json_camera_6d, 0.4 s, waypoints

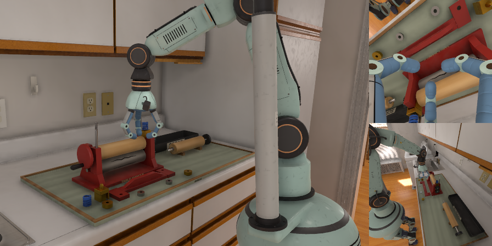R -138 46 1002, -3 98 20, -98 -8 21, 36, tips 0 -26 132, 23 13 133, -23 14 133. Base. Camera 426, 4 -98 -21
{"arm": {"position": [-0.138, 0.046, 1.002], "rotation": [-0.217, 0.185, -0.958, -0.976, -0.076, 0.206], "gripper": 0.036, "thumb": [0.000, -0.026, 0.132], "index": [0.023, 0.013, 0.133], "middle": [-0.023, 0.014, 0.133]}, "base": [0.000, 0.000, 0.000]}

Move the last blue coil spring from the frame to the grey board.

{"arm": {"position": [-0.140, -0.029, 1.148], "rotation": [-0.632, 0.133, -0.763, -0.774, -0.154, 0.614], "gripper": 0.036, "thumb": [0.000, -0.026, 0.132], "index": [0.023, 0.013, 0.133], "middle": [-0.022, 0.013, 0.132]}, "base": [0.000, 0.000, 0.000]}
